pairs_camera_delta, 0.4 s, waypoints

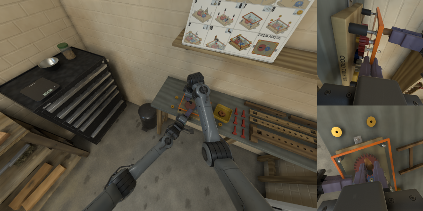R 212 -55 755, 9 40 91, 48 -82 31, 18. L 224 42 752, 65 -64 42, -1 -56 -83, 6. Base. Head 0 56. Camera 707, 0 -56 -83

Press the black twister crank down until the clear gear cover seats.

R: position x=-2 y=-9 z=-15 rotation rx=+0.0 ry=-0.6 rz=-1.8 grip=+9 | L: position x=+0 y=+2 z=+4 rotation rx=+0.5 ry=+0.3 rz=-0.4 grip=-6 | base forward=+0 left=+0 turn_left=+0.0
